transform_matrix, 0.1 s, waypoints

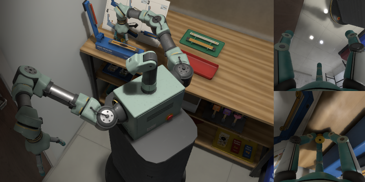R 655 -260 796, 0 0 -100, -50 86 0, 22, tips 0 -18 146, 17 10 147, -17 10 146. L 47 504 1051, 0 0 -100, 0 -100 0, 142, tips 0 82 147, 71 -41 147, -71 -41 147. Camera -587 496 2187, 49 -34 -80, -57 -82 1
right matrix: -0.864 -0.503 -0.004 0.655 -0.503 0.864 -0.003 -0.260 0.005 -0.001 -1.000 0.796; gripper: 0.022; thumb: 0.000 -0.018 0.146; index: 0.017 0.010 0.147; middle: -0.017 0.010 0.146
left matrix: 1.000 0.000 -0.002 0.047 0.000 -1.000 -0.002 0.504 -0.002 0.002 -1.000 1.051; gripper: 0.142; thumb: 0.000 0.082 0.147; index: 0.071 -0.041 0.147; middle: -0.071 -0.041 0.147

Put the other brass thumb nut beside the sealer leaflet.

right matrix: -0.868 -0.496 -0.004 0.655 -0.496 0.868 -0.003 -0.260 0.005 -0.001 -1.000 0.797; gripper: 0.026; thumb: 0.000 -0.021 0.146; index: 0.019 0.011 0.147; middle: -0.019 0.011 0.146
left matrix: 1.000 0.016 -0.002 0.047 0.016 -1.000 -0.002 0.504 -0.002 0.002 -1.000 1.051
